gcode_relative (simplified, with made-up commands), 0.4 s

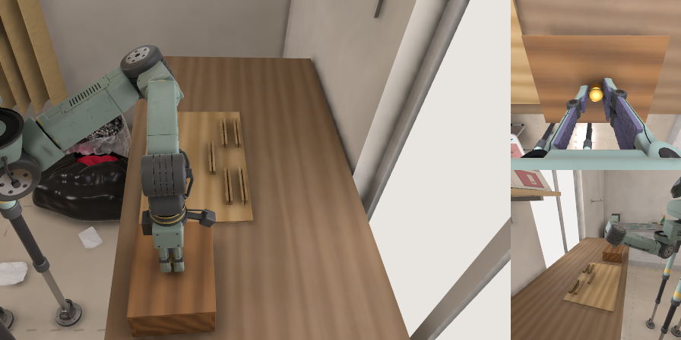R 573 -188 120, 0 0 -100, 0 -100 0, 24. Base. Camera 627 -675 887, 13 68 -72, 99 -10 8

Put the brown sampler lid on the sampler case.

G91 G1 X0.1 Y0.1 Z-1.0 A0.0 B0.0 C0.0 S36.3
